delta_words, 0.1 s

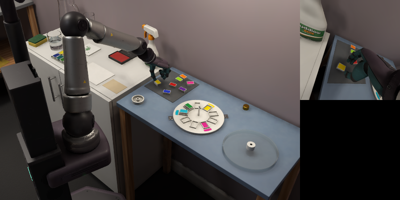R 40 953 1377, 0 100 -1, 89 0 45, 31, tips 15 24 124, 24 70 126, 6 70 126, -10 41 66, -21 39 60. Base. Camera 1006, 0 62 78, 100 0 0

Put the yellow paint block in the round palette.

R left 6 down 16 away 11 tipaway 1 ccw 3 open 1t500499500i500500500m500500500r500500500l501500500 B500500500
